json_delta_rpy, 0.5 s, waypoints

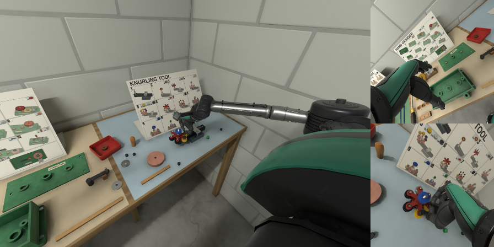R 497 -383 922, -1 0 -100, 99 -16 -1, 1, tips 17 34 107, 19 56 109, 6 44 63, -10 43 56, -22 41 52. L 439 264 1102, 0 0 -100, -100 0 0, 96, tips 15 12 123, 21 -106 124, 4 -106 125, -13 -107 122, -28 -104 102. Base. Head -38 34. Camera 102 -54 1368, 61 -50 -61, -61 -79 4

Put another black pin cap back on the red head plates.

{"right": {"position": {"x": 0.0, "y": -0.2, "z": 0.9}, "rotation": {"roll": 0.0, "pitch": -0.1, "yaw": 0.0}, "grip": 0.06, "thumb": {"thumb_x": 0.1, "thumb_y": -3.6, "thumb_z": -0.1}, "index": {"index_x": -0.7, "index_y": 3.0, "index_z": 0.2}, "middle": {"middle_x": 0.0, "middle_y": 0.0, "middle_z": 0.3}, "ring": {"ring_x": -0.1, "ring_y": 0.2, "ring_z": 0.1}, "little": {"little_x": 0.3, "little_y": 0.0, "little_z": 0.0}}, "left": {"position": {"x": -0.3, "y": 0.1, "z": -0.1}}, "head": {"pan": 0.2, "tilt": 0.0}}
